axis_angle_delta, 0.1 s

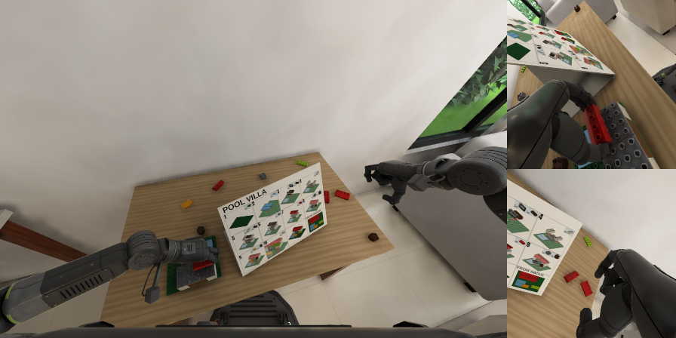R 372 -369 310, 0 1 -100, 97 26 1, 32, tips 15 14 108, 15 80 110, 6 43 74, -10 40 66, -21 39 59. L 231 175 83, 0 0 -100, -31 95 0, 58, tips 15 -10 124, 24 -83 125, 6 -83 125, -10 -43 56, -22 -42 51. Base. Head 0 47. Camera 70 -1 728, 68 0 -73, 0 -100 0

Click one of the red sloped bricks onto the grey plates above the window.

right position: 0.0 0.0 0.0; gripper: 3.3; thumb: 0.0 0.0 0.0; index: 0.0 0.0 0.0; middle: 0.0 0.0 -0.1; ring: 0.0 0.0 0.0; little: 0.0 0.0 0.1
left position: 0.0 0.0 -0.5; gripper: 4.4; thumb: 0.1 -2.2 -0.3; index: -0.1 1.2 -0.1; middle: 0.0 1.1 -0.2; ring: 0.0 0.0 0.0; little: 0.0 0.0 0.0
base: 0.0 0.0 0.0
